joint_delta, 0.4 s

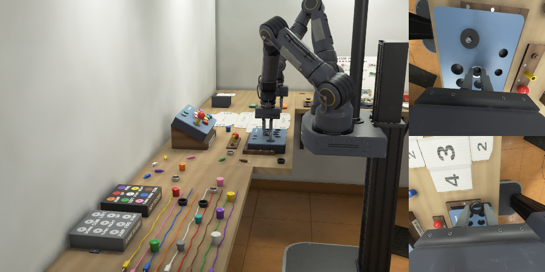R joints 22 16 7 134 -43 33 -68, 300 -282 129, 0 0 -100, -100 0 0, 32. L joints -36 62 11 103 -42 38 -9, 329 -99 62, 0 0 -100, 100 0 0, 16. Torso joints 570. Base. Camera 197 1953 640, 20 -94 -28, -98 -20 -2

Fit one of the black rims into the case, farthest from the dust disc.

R471510497515479490551468 L501497500504501501499500 T498 B500500500
